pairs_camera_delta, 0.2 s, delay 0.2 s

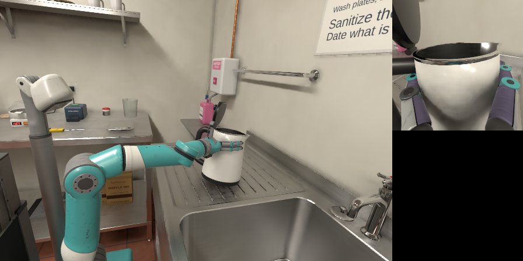R 113 39 769, 66 -14 74, 75 26 -61, 106, tips 0 -65 121, 10 64 122, -10 67 121. Camera 436, 6 -95 -31

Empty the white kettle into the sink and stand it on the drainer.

position x=-12 y=+14 z=-10 rotation rx=-0.2 ry=+0.0 rz=+0.2 grip=-5 thumb thumb_x=+0 thumb_y=+38 thumb_z=+7 index index_x=+0 index_y=-29 index_z=+6 middle middle_x=+0 middle_y=-28 middle_z=+8
